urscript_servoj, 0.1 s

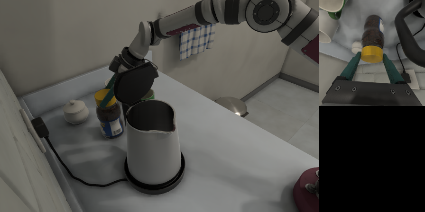R joints 28 55 59 25 45 -72, 619 -224 159, 62 9 -78, -15 99 0, 64. Camera 387 288 535, 10 -78 -62, -100 -9 -4
servoj([0.4852, 0.9613, 1.0362, 0.4278, 0.7874, -1.2496])
rq_move(51)

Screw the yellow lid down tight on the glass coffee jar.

servoj([0.4366, 0.9307, 1.1330, 0.3465, 0.6078, -0.9225])
rq_move(82)
